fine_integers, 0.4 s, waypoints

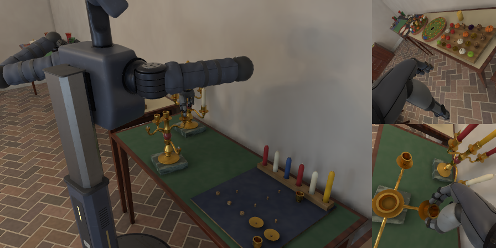R 432 -37 271, -18 -19 -97, 67 69 -26, 33, tips 14 23 125, 24 70 125, 6 70 125, -10 40 62, -22 40 55. L 200 579 423, 0 0 -100, -62 -78 0, 96, tips 15 12 123, 21 -106 124, 4 -106 125, -13 -107 122, -28 -104 102. Camera -570 -929 889, 67 59 -45, 65 -76 -3
43180,-3661,27145,-11342,-28000,3735,3284,1437,2254,12451,2377,7046,12509,574,7029,12532,-975,4025,6186,-2207,4032,5492,20003,57946,42298,29645,-10371,28,9600,1512,1199,12309,2106,-10568,12423,400,-10622,12529,-1251,-10687,12155,-2812,-10440,10220

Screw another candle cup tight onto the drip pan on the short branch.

43131,-3735,27135,396,-31181,4104,3288,1537,2256,12452,2373,6988,12506,572,7037,12529,-973,4038,6466,-2209,4045,5747,19986,57892,42332,29657,-10369,35,9600,1512,1199,12309,2106,-10568,12423,400,-10622,12529,-1251,-10687,12155,-2812,-10440,10220
